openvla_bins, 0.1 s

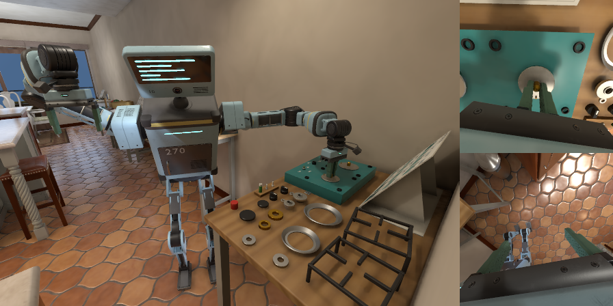R -489 -79 663, 2 94 35, -98 10 -19, 110. L 451 94 914, 2 94 35, -89 18 -43, 14. Base. Camera 1343, -2 -94 -35

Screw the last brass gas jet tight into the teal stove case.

128 128 128 128 128 128 255 128 128 128 128 129 128 62 128 128 128
